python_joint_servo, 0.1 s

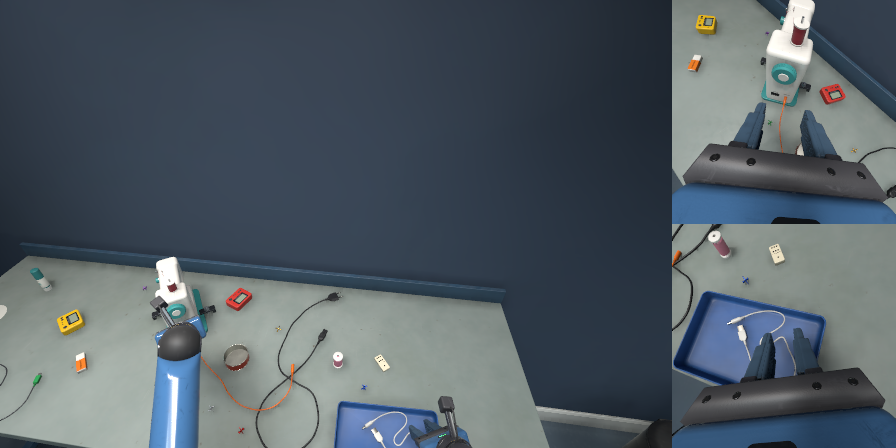R joints 5 -21 113 19 -56 150, 439 -184 72, 61 22 -76, 34 -94 0, 28. L joints 14 8 101 -17 -62 -158, 611 405 192, 63 43 -65, 56 -83 0, 50. Torso joints 776. Base. Camera 118 2 896, 80 2 -60, 3 -100 0
right.servo_j([0.079, -0.364, 1.975, 0.329, -0.982, 2.618])
right.gripper.move(0.028)
left.servo_j([0.238, 0.144, 1.764, -0.303, -1.091, -2.758])
left.gripper.move(0.050)
torso.move(0.776)
base.move(0.000, 0.000, 0.000)

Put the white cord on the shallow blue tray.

right.servo_j([0.072, -0.466, 2.115, 0.317, -1.017, 2.641])
right.gripper.move(0.049)
left.servo_j([0.238, 0.144, 1.766, -0.303, -1.091, -2.759])
